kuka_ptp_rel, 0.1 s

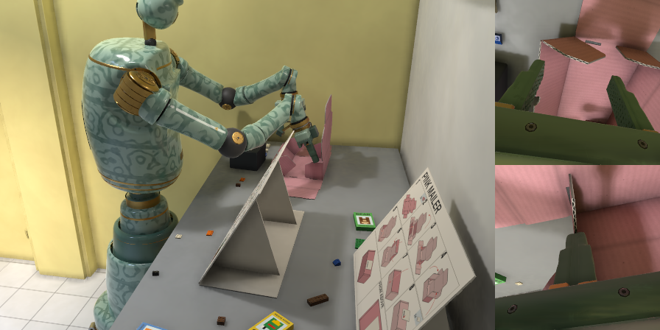R joints 63 -3 -49 67 54 -114 96, 625 -27 882, 41 -10 -91, 25 97 1, 0. L joints 58 22 -35 87 99 -139 -18, 569 192 914, 13 -8 -99, 95 -27 15, 72. Torso joints 299. Base. Camera 367 -1506 1495, 1 92 -39, 100 -2 -1

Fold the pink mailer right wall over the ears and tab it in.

R: PTP_REL {A1 0.03, A2 -0.02, A3 0.09, A4 0.24, A5 0.10, A6 -0.36, A7 0.18}
R: GRIP(0.4)
L: PTP_REL {A1 -0.76, A2 -0.25, A3 0.29, A4 -0.43, A5 -1.94, A6 1.10, A7 -1.64}
SET_torso({t1 -1.0})
